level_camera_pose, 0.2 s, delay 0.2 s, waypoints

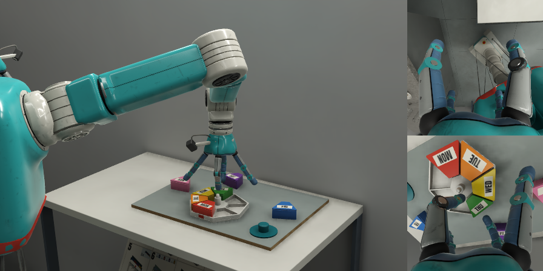R 27 556 1333, -2 100 -9, 19 10 98, 49, tips 0 -32 124, 89 0 115, 0 31 123, -85 0 117. L -530 340 1357, 0 100 0, 100 1 10, 126, tips 0 73 123, 73 0 123, 0 -73 123, -73 0 123. Base. Camera 621, -1 31 95, 100 3 0
R507639583498600491519510598049t500500500i500500500m500500500r500500500 L367585589500600500600501510126t500500500i500500500m500500500r500500500 B500500500

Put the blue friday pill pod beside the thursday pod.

R512636581494600492558510581049t500501500i505500495r492500494 L368585589500600500600501509126
